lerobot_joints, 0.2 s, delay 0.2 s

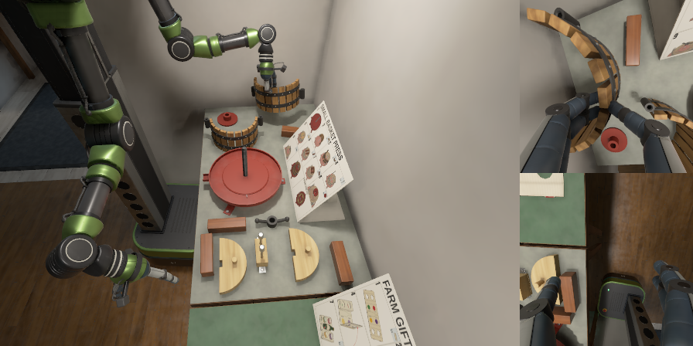R joints 83 4 88 43 -95 84, 213 -617 184, 7 -4 -100, -97 -25 -5, 126, tips 0 -75 146, 12 74 147, -12 74 147. L joints 10 8 91 30 -103 69, 539 262 221, 19 15 -97, -22 -96 -19, 5, tips 0 10 144, 12 -13 147, -12 -12 147. Torso joints 816. Base. Camera 520 -830 950, -2 63 -78, 100 4 1
{"right_j1.pos": 83.3, "right_j2.pos": 3.9, "right_j3.pos": 88.5, "right_j4.pos": 43.4, "right_j5.pos": -94.6, "right_j6.pos": 83.9, "right_grip.pos": 100, "right_thumb_x.pos": 0.0, "right_thumb_y.pos": -74.8, "right_thumb_z.pos": 145.6, "right_index_x.pos": 11.5, "right_index_y.pos": 73.6, "right_index_z.pos": 146.8, "right_middle_x.pos": -11.5, "right_middle_y.pos": 73.6, "right_middle_z.pos": 146.8, "left_j1.pos": 10.0, "left_j2.pos": 8.5, "left_j3.pos": 91.1, "left_j4.pos": 30.4, "left_j5.pos": -102.9, "left_j6.pos": 69.0, "left_grip.pos": 4, "left_thumb_x.pos": 0.0, "left_thumb_y.pos": 10.0, "left_thumb_z.pos": 143.7, "left_index_x.pos": 11.5, "left_index_y.pos": -12.9, "left_index_z.pos": 147.1, "left_middle_x.pos": -11.5, "left_middle_y.pos": -12.3, "left_middle_z.pos": 146.8, "t1.pos": 815.8, "forward.pos": 0.0, "left.pos": 0.0, "turn_left.pos": 0.0}

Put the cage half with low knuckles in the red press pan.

{"right_j1.pos": 83.2, "right_j2.pos": 4.0, "right_j3.pos": 88.4, "right_j4.pos": 43.3, "right_j5.pos": -94.5, "right_j6.pos": 83.9, "right_grip.pos": 100, "right_thumb_x.pos": 0.0, "right_thumb_y.pos": -74.8, "right_thumb_z.pos": 145.6, "right_index_x.pos": 11.5, "right_index_y.pos": 73.6, "right_index_z.pos": 146.8, "right_middle_x.pos": -11.5, "right_middle_y.pos": 73.6, "right_middle_z.pos": 146.8, "left_j1.pos": 2.5, "left_j2.pos": -3.5, "left_j3.pos": 108.5, "left_j4.pos": 20.4, "left_j5.pos": -102.5, "left_j6.pos": 50.5, "left_grip.pos": 0, "left_thumb_x.pos": 0.0, "left_thumb_y.pos": -17.2, "left_thumb_z.pos": 127.5, "left_index_x.pos": 11.5, "left_index_y.pos": 14.5, "left_index_z.pos": 131.7, "left_middle_x.pos": -11.5, "left_middle_y.pos": 14.1, "left_middle_z.pos": 132.4, "t1.pos": 816.0, "forward.pos": 0.0, "left.pos": 0.0, "turn_left.pos": 0.0}
